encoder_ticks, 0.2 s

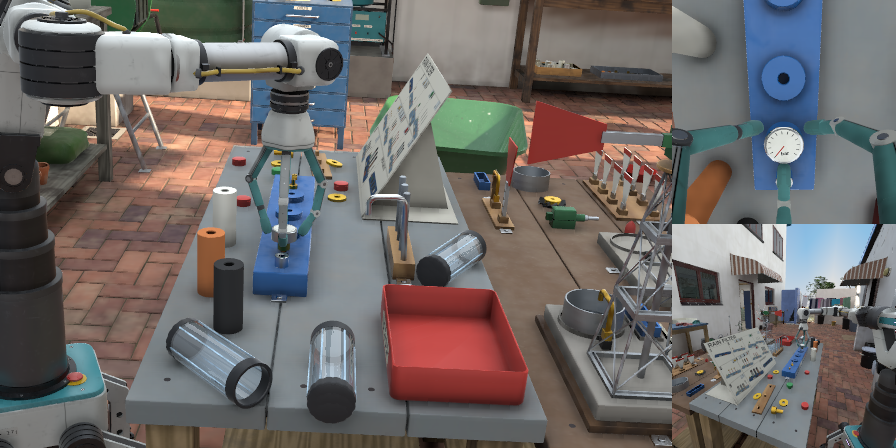R joints 69 96 -65 107 -88 88 -114, 389 -486 74, 0 0 -100, 59 -81 0, 51, tips 0 -32 200, 27 16 199, -28 16 200. Torso joints 277. Base. Camera -60 -1663 574, 39 85 -36, 92 -40 6
2831,3137,1311,3269,1043,3048,751,51,0,-32,200,27,16,199,-28,16,200,277,0,0,2048

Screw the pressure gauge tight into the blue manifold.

2820,3136,1322,3268,1044,3047,341,51,0,-32,200,28,16,199,-28,16,200,277,0,0,2048
